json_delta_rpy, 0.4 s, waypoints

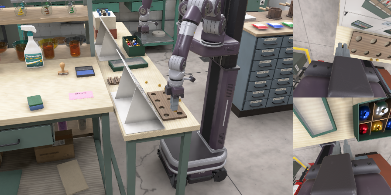R 306 -344 132, 0 -1 -100, 0 -100 1, 13. L 383 505 102, 0 0 -100, 1 -100 0, 4. Base. Camera 847 1645 841, -24 -84 -49, -96 26 2

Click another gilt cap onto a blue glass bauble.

{"right": {"position": {"x": 0.2, "y": 0.1, "z": 0.0}}, "left": {"position": {"x": 0.6, "y": 0.2, "z": 16.3}, "rotation": {"roll": -0.3, "pitch": 0.3, "yaw": 0.0}, "grip": 0.00}}
